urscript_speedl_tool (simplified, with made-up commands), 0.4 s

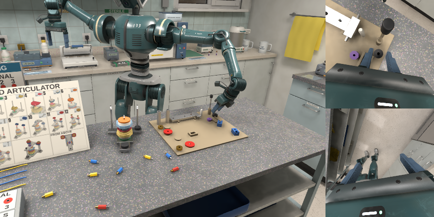R -578 259 1350, 0 100 0, -92 0 40, 110. L 314 551 1171, -32 86 40, 77 -2 64, 37. Base. Camera 600, 1 43 90, 100 -3 0

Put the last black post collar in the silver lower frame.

right: speedl(in_tool([0.000, 0.000, 0.000, 0.00, 0.00, 0.00]), a=5)
right: rq_move(0)
left: speedl(in_tool([-0.024, -0.002, 0.049, 0.02, 0.01, -0.01]), a=5)
left: rq_move(168)
set_base([0.000, 0.000, 0.000])
